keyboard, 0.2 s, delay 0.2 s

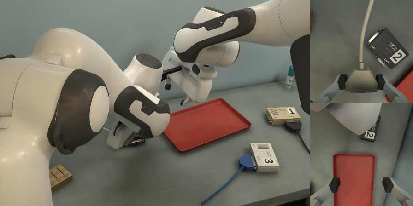R 89 697 998, -33 94 -11, -52 -8 85, 80. L -56 763 874, -21 97 11, 45 0 89, 54. Camera 855, 2 59 81, 100 -3 0

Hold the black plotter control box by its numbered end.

R> a30 f22 s6 k2 e4 L> a31 f6 w9 q13 x10
